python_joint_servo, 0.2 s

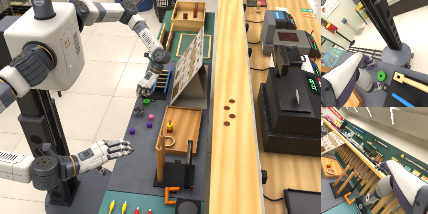R joints 114 120 -121 113 151 -43 -82, 398 -420 1113, 49 42 -77, 59 49 64, 96, tips 15 -12 123, 21 106 124, 4 106 125, -13 107 122, -28 104 102. L joints 54 60 -87 102 106 -68 -99, 360 240 857, 0 0 -100, 64 77 0, 48, tips 15 -15 124, 24 -78 125, 6 -78 125, -10 -41 66, -21 -39 60. Torso joints 794. Camera 659 -1074 1887, -13 76 -64, 99 15 -2
right.servo_j([1.988, 2.087, -2.106, 1.974, 2.633, -0.757, -1.426])
right.gripper.move(0.096)
right.move_thumb(0.015, -0.012, 0.123)
right.move_index(0.021, 0.106, 0.124)
right.move_middle(0.004, 0.106, 0.125)
right.move_ring(-0.013, 0.107, 0.122)
right.move_little(-0.028, 0.104, 0.102)
left.servo_j([0.945, 1.042, -1.513, 1.772, 1.842, -1.188, -1.732])
left.gripper.move(0.048)
left.move_thumb(0.015, -0.015, 0.124)
left.move_index(0.024, -0.078, 0.125)
left.move_middle(0.006, -0.078, 0.125)
left.move_ring(-0.010, -0.041, 0.066)
left.move_little(-0.021, -0.039, 0.060)
torso.move(0.794)

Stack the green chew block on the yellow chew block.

right.servo_j([1.987, 2.088, -2.104, 1.976, 2.632, -0.756, -1.425])
left.servo_j([0.938, 1.039, -1.514, 1.765, 1.839, -1.182, -1.739])
left.move_middle(0.006, -0.079, 0.125)
left.move_ring(-0.010, -0.041, 0.065)
left.move_little(-0.022, -0.039, 0.059)
